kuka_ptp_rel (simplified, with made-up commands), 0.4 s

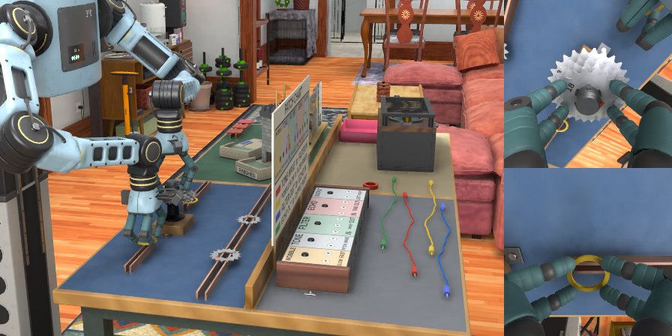R joints 31 45 -76 114 -139 79 -22, 318 -147 843, 1 0 -100, 0 -100 0, 24, tips 18 -20 109, 19 20 110, -19 20 110, -19 -20 110. L joints 46 21 -79 110 -131 97 -66, 328 8 936, 0 0 -100, -85 -53 0, 48, tips 19 32 131, 19 -32 132, -19 -32 131, -19 33 131. Torso joints 826. Base. Camera 899 -1581 1482, -22 93 -29, 97 23 -1

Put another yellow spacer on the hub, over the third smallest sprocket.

R: PTP_REL {A1 0.54, A2 0.59, A3 0.51, A4 1.92, A5 0.78, A6 1.47, A7 0.54}
R: GRIP(8.8)
R: SET_index({index_x 0.0, index_y -0.1, index_z -1.0})
L: GRIP(33.2)
